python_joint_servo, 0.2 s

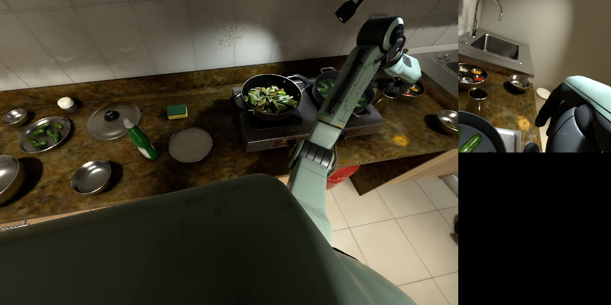R joints -45 56 83 -38 -101 53, 687 445 1119, 26 18 -95, 90 -40 17, 15, tips 23 32 129, 23 81 130, 8 53 89, -13 48 79. Torso joints 560. Base. Head 76 58. Camera 47 67 1526, 13 51 -85, 97 -24 0
arm.servo_j([-0.792, 0.979, 1.443, -0.661, -1.769, 0.924])
arm.gripper.move(0.015)
arm.move_thumb(0.023, 0.032, 0.129)
arm.move_index(0.023, 0.081, 0.130)
arm.move_middle(0.008, 0.053, 0.089)
arm.move_ring(-0.013, 0.048, 0.079)
torso.move(0.560)
base.move(0.000, 0.000, 0.000)
head.move(1.328, 1.011)

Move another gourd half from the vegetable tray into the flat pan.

arm.servo_j([-0.793, 0.978, 1.446, -0.662, -1.770, 0.923])
arm.move_middle(0.007, 0.053, 0.089)
base.move(-0.029, 0.000, -0.002)
